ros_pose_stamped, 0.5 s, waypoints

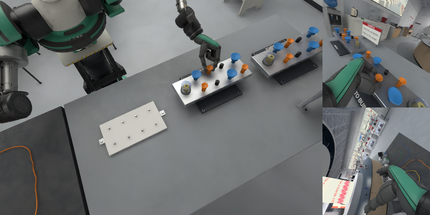R 424 -485 493, 95 -30 10, -26 -91 -32, 96, tips 15 -12 123, 21 106 124, 4 106 125, -13 107 122, -28 104 102. L 547 393 93, 64 -44 -64, -57 -82 -1, 5, tips 15 -32 124, 17 -59 126, 7 -45 62, -10 -43 56, -22 -42 51. Base. Camera 850 22 665, -41 17 -90, 53 85 -8
right_pose: {position: {x: 0.4238, y: -0.4849, z: 0.4930}, orientation: {x: -0.639, y: 0.209, z: -0.740, w: 0.006}}
right_gripper: {position: 0.0960}
right_thumb: {thumb_x: 0.0149, thumb_y: -0.0120, thumb_z: 0.1231}
right_index: {index_x: 0.0211, index_y: 0.1056, index_z: 0.1242}
right_middle: {middle_x: 0.0039, middle_y: 0.1063, middle_z: 0.1253}
right_ring: {ring_x: -0.0126, ring_y: 0.1067, ring_z: 0.1216}
right_little: {little_x: -0.0281, little_y: 0.1044, little_z: 0.1022}
left_pose: {position: {x: 0.5472, y: 0.3926, z: 0.0926}, orientation: {x: 0.862, y: -0.273, z: 0.409, w: 0.123}}
left_gripper: {position: 0.0047}
left_thumb: {thumb_x: 0.0149, thumb_y: -0.0323, thumb_z: 0.1239}
left_index: {index_x: 0.0166, index_y: -0.0589, index_z: 0.1257}
left_middle: {middle_x: 0.0069, middle_y: -0.0451, middle_z: 0.0623}
left_ring: {ring_x: -0.0105, ring_y: -0.0425, ring_z: 0.0560}
left_little: {little_x: -0.0219, little_y: -0.0418, little_z: 0.0510}
base: {forward: 0.0000, left: 0.0000, turn_left: 0.000}

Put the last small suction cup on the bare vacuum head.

right_pose: {position: {x: 0.4240, y: -0.4847, z: 0.4930}, orientation: {x: -0.639, y: 0.209, z: -0.741, w: 0.006}}
left_pose: {position: {x: 0.5459, y: 0.3931, z: 0.0914}, orientation: {x: 0.862, y: -0.272, z: 0.409, w: 0.123}}
left_gripper: {position: 0.0058}
left_thumb: {thumb_x: 0.0148, thumb_y: -0.0309, thumb_z: 0.1239}
left_index: {index_x: 0.0165, index_y: -0.0600, index_z: 0.1257}
left_middle: {middle_x: 0.0069, middle_y: -0.0452, middle_z: 0.0622}
left_ring: {ring_x: -0.0107, ring_y: -0.0428, ring_z: 0.0557}
left_little: {little_x: -0.0212, little_y: -0.0409, little_z: 0.0516}
